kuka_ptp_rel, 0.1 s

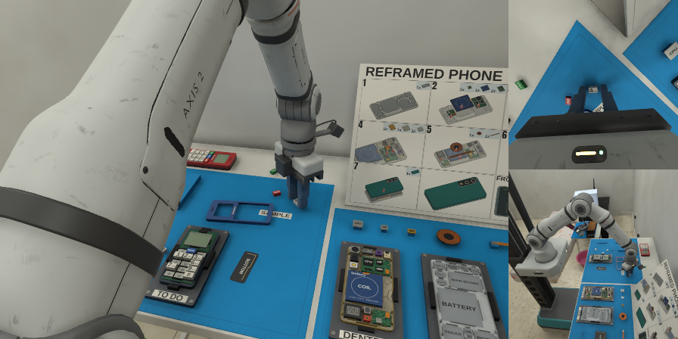R joints 4 53 91 0 36 40, 649 -40 17, 0 0 -100, -70 -71 0, 28. Torso joints 537. Camera 0 -168 518, 80 27 -54, 29 -96 -6

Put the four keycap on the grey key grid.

PTP_REL {A1 0.00, A2 0.02, A3 0.01, A4 -0.02, A5 -0.05, A6 0.04}
GRIP(13.1)
